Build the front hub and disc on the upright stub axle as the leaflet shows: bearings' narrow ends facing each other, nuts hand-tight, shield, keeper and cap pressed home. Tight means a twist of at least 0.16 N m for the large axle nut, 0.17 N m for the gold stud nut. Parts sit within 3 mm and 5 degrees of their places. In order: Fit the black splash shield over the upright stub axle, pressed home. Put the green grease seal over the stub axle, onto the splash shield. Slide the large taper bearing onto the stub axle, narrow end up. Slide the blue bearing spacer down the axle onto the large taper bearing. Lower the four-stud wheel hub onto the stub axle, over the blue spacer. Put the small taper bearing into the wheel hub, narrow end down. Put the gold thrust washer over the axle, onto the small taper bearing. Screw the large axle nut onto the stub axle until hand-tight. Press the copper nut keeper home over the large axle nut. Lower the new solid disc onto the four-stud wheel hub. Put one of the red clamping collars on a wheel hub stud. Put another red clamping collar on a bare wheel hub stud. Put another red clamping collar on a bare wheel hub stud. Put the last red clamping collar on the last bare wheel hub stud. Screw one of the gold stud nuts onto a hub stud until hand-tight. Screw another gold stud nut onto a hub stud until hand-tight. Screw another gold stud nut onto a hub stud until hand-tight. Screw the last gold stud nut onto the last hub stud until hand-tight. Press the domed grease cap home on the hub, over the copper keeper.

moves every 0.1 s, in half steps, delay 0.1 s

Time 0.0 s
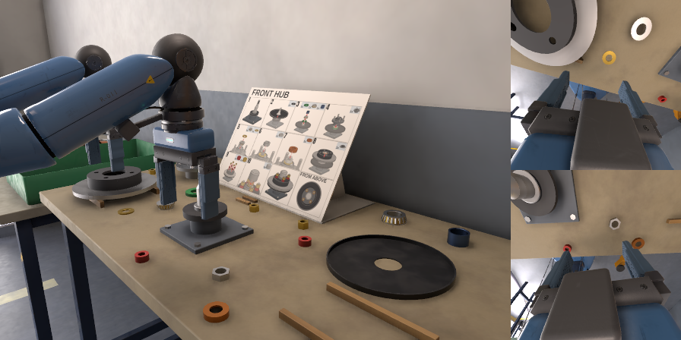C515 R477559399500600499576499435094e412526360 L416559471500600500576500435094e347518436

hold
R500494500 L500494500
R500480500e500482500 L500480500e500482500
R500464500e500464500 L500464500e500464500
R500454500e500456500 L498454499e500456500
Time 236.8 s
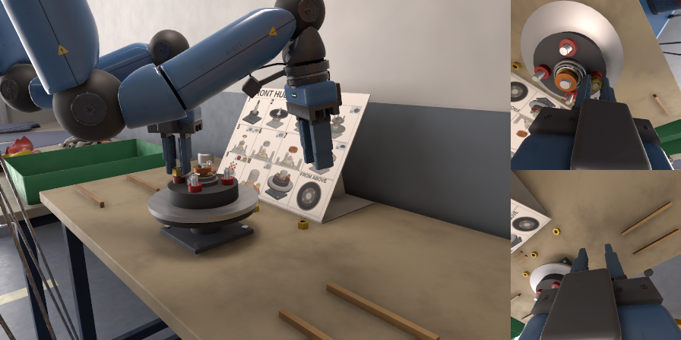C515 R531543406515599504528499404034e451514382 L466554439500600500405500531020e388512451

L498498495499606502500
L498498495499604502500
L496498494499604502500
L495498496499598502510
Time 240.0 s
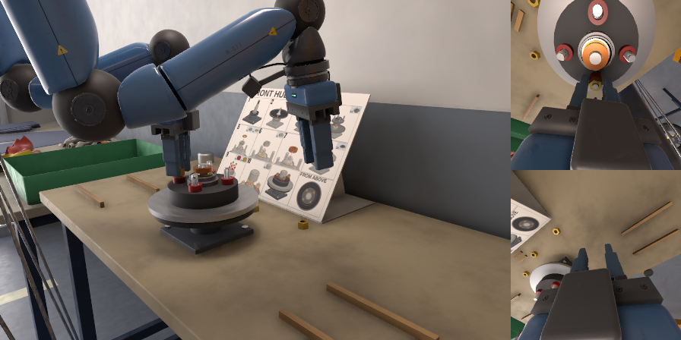C515 R531543405515599504528500404034e451514382 L466554438500600500479500402030e389512451

L500500500500394500500
L500500500501394498500
L500500500501396498500
L498500499500396500500
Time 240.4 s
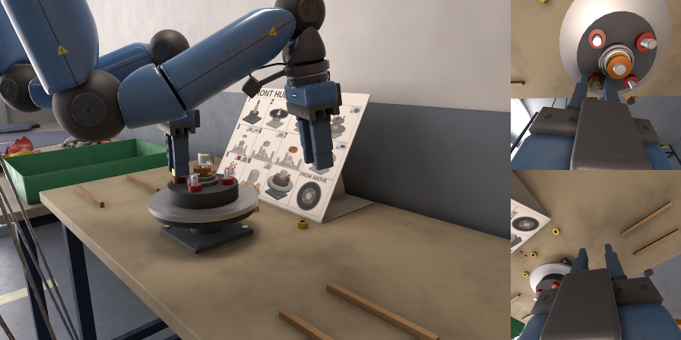C515 R531543405515599504528500404034e451514382 L466554438500600500556500417030e388512451

L500498500500394500500
L500498500500394500500
L500500500500394500500
L499500502500396500500
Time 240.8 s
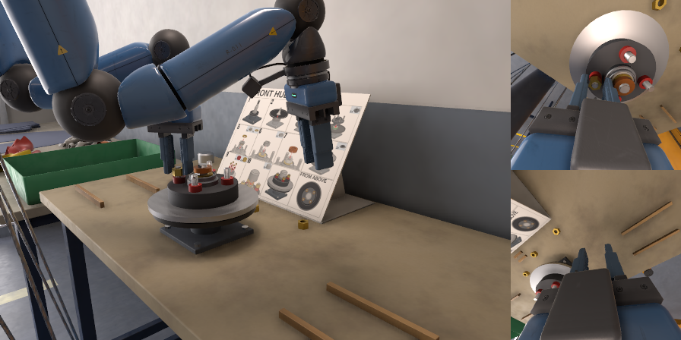C515 R531543405515599504528500404034e451514382 L466554438500600500600500494030e389512451

L499500502500396500500
L498500499500402500500
L498500499500440500500
L500498500501480498500
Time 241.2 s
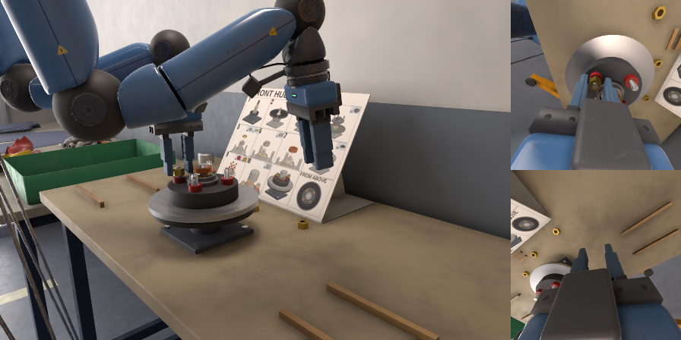C515 R531543405515599504528500404034e451514382 L466554439499600500583500556030e389512451

hold
L500500500500500500470
hold
hold
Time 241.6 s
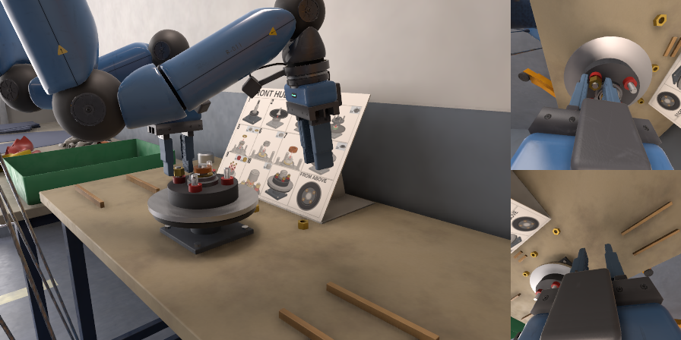C515 R531543405515599504528500404034e451514382 L466554439500600500582500557022e388512451

hold
hold
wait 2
L500498500500544500500
L500498500500590500500
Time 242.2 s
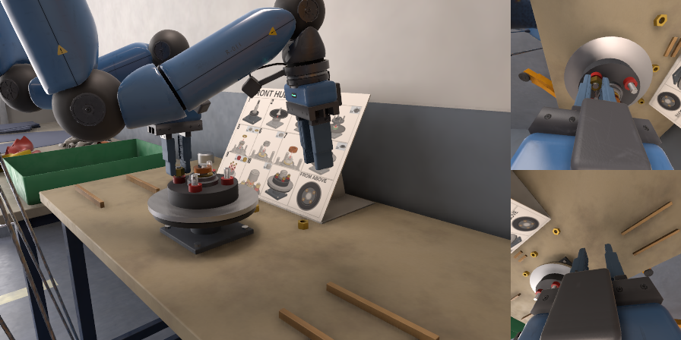C515 R531543405515599504528500404034e451514382 L466554439500600500589500545020e388512451

L500498500500606500500
L500498500500606500500
L500498500500604500500
L500498500500604500500
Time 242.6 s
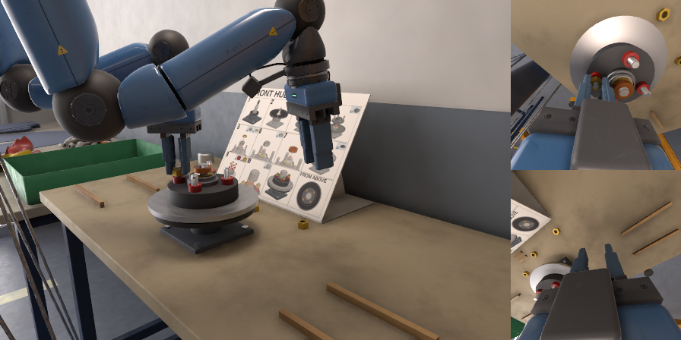C515 R531543405515599504528500404034e451514382 L466554439500600500595500468020e388512451

L500498500500606500500
L500498500500606500500
L500498500500606500500
L500498500500606500500
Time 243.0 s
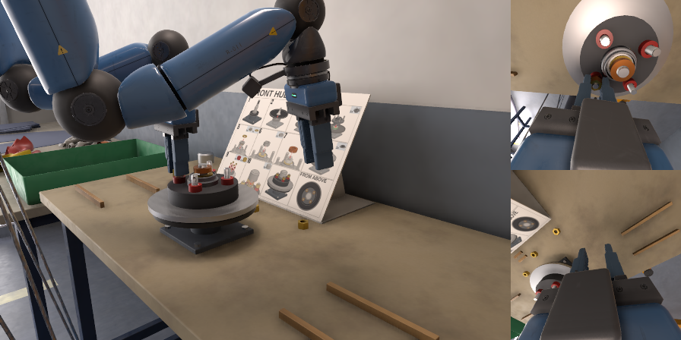C515 R531543405515599504528500404034e451514382 L466554439500600500542500409020e388512451

L500498500500604500500
L500498500500604500500
L500498500500606500500
L500498500500606500500
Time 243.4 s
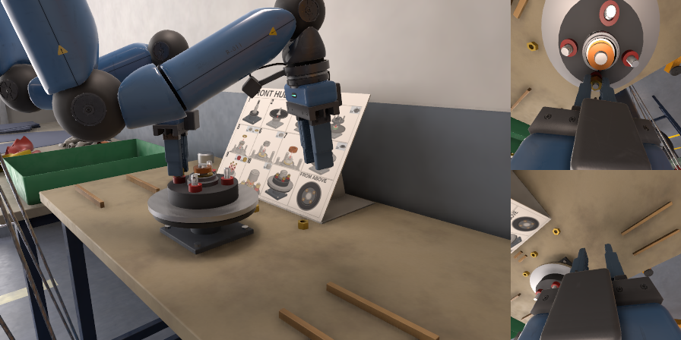C515 R531543405515599504528500404034e451514382 L466554439500600500473500404020e388512451

L500498500500606500500
L500498500500606500500
L500498500500604500500
L500498500502604501500
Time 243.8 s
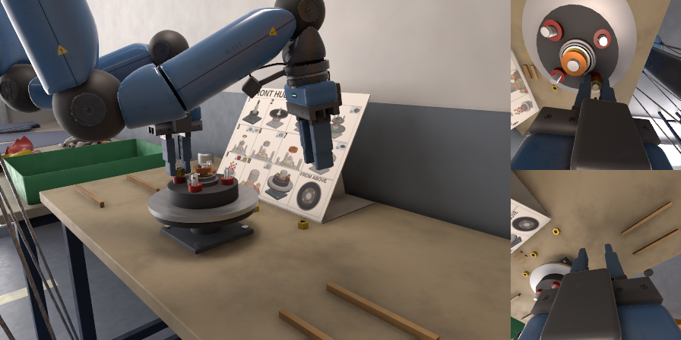C515 R531543405515599504528500404034e451514382 L466555439500600499412500453020e388512452

L501498498500606500500
L500498500500606500500
L500498500500606500500
L500498500500606500500
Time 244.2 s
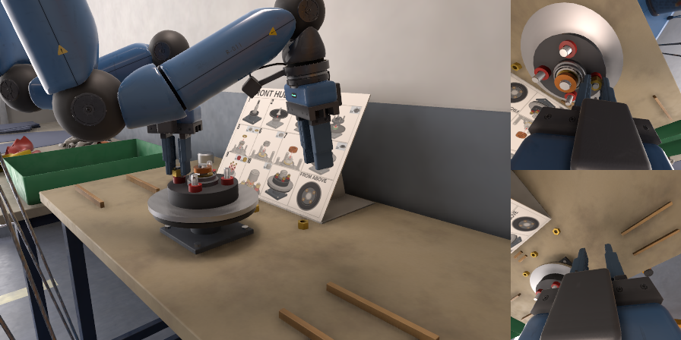C515 R531543405515599504528500404034e451514382 L466555439500600500409500541020e388512451

L500498500500604500500
L500496500500604500500
L498498495499610502500
L497496492500600500510
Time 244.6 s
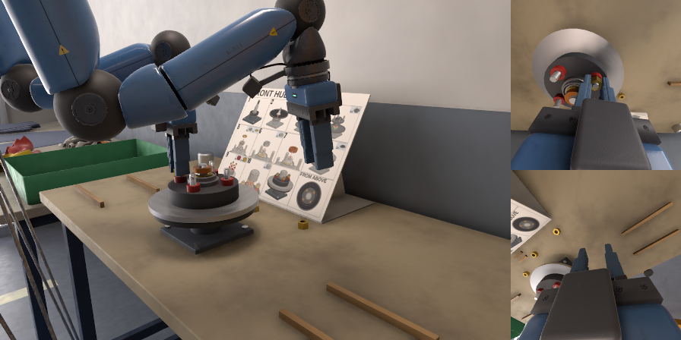C515 R531543406515599504528499404034e451514382 L466555440500600500466500594020e389512451

L497496492500560500500
L499496493499522502500
hold
hold
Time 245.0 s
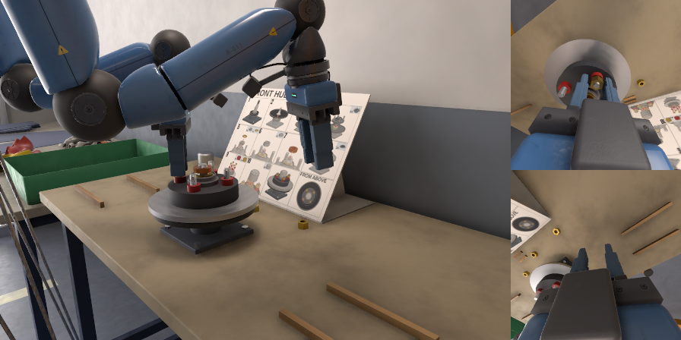C515 R531543405515599504528500404034e451514382 L466554439500600500493500600030e389512451

hold
hold
hold
hold
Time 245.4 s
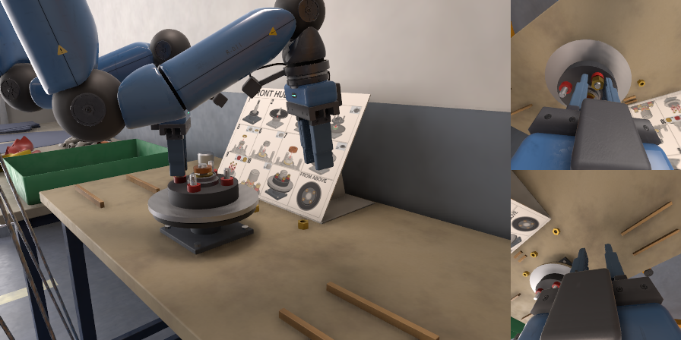C515 R531543405515599504528500404034e451514382 L466554439499600500492500600030e389512451

L498500499
hold
hold
L499500502
L500500504500492500500
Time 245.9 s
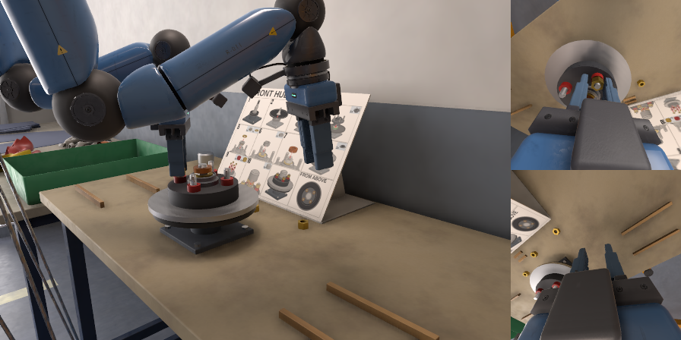C515 R531543405515599504528500404034e451514382 L466554439499600500492500600030e389512451

L500500504501456498500
L499498502501416498500
L498498499500398500500
L501500498500394500500
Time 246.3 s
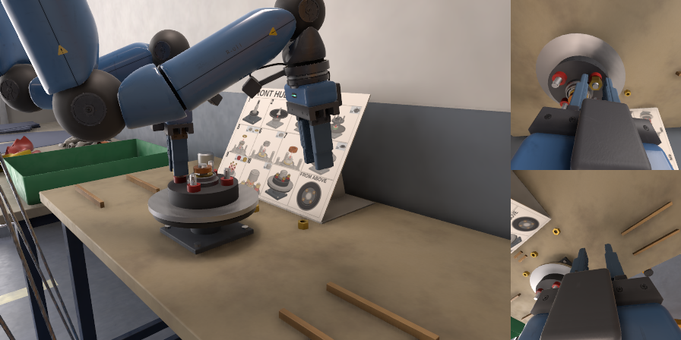C515 R531543405515599504528500404034e451514382 L466554439500600500443500582030e388512452

L500500500500394500500
L500500500500396500500
L500500500500396500500
L500498500500394500500
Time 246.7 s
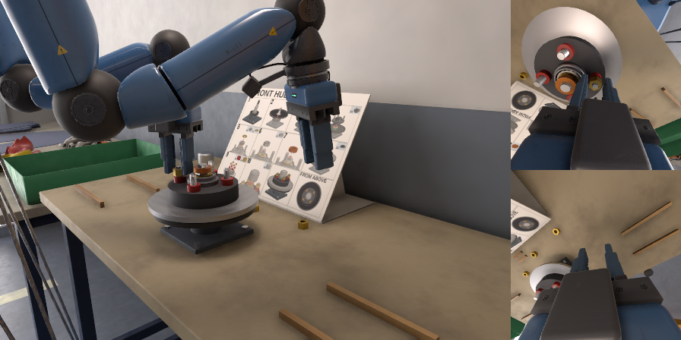C515 R531543405515599504528500404034e451514382 L466554439500600500401500515030e388512452

L500498500500394500500
L498500499500394500500
L498500499500396500500
L500500500500396500500
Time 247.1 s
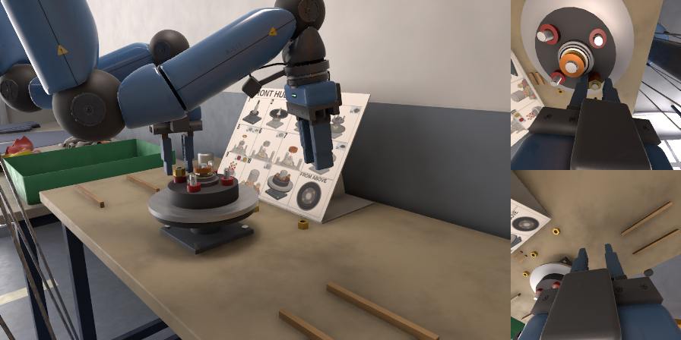C515 R531543405515599504528500404034e451514382 L466554439500600500420500439030e388512452

L500500500500394500500
L500500500500394500500
L500498500500394500500
L500498500500396500500
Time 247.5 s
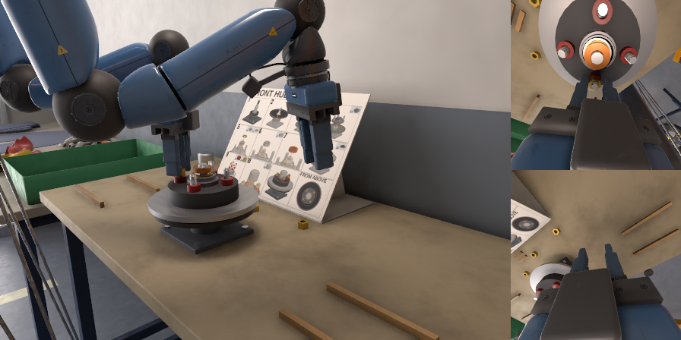C515 R531543405515599504528500404034e451514382 L466554439500600500489500401030e388512452

L500500500500396500500
L500500500500394500500
L500500500500394500500
L500498500500396500500
